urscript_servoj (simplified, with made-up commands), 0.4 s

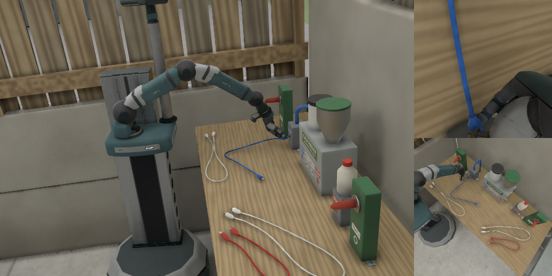R joints -99 57 70 23 -112, -19 724 879, 45 68 -58, -74 -8 -67, 2, tips 16 36 124, 16 60 125, 7 45 63. Torso joints 624. Base. Camera 1866 509 1780, -90 -7 -42, -3 99 -11
servoj([-1.7300, 0.9878, 1.2194, 0.4078, -1.9601])
rq_move(250)
set_thumb([0.016, 0.036, 0.124])
set_index([0.016, 0.060, 0.125])
set_middle([0.007, 0.045, 0.063])
set_torso([0.624])
set_base([0.000, 0.000, 0.0000])

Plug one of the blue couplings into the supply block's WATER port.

servoj([-1.7291, 0.9976, 1.1985, 0.4183, -1.9609])
rq_move(255)
set_thumb([0.020, 0.066, 0.109])
set_index([0.022, 0.030, 0.110])
set_base([0.000, 0.000, -0.0004])
